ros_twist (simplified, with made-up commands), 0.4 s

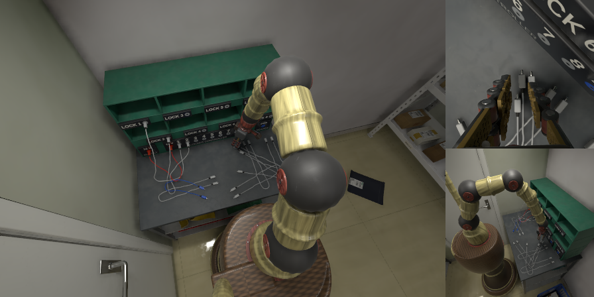R 586 -55 882, 13 14 -98, 72 -69 0, 25. Base. Camera 44 174 1825, 48 -13 -87, -26 -97 0

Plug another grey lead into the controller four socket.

twist: {linear: {x: -0.055, y: -0.046, z: -0.087}, angular: {x: 0.00, y: 0.00, z: 0.00}}
gripper: {position: 0.025}
cmd_vel: {linear: {x: 0.000, y: 0.000}, angular: {z: 0.000}}
